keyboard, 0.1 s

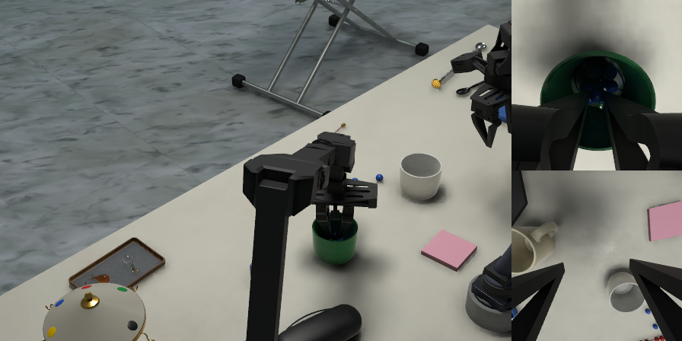R 421 876 1223, 1 100 -4, -76 -2 -64, 66. L 104 999 1101, 1 100 1, -99 1 14, 15. Camera 1047, -3 61 79, 100 5 0

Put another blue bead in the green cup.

L> x10
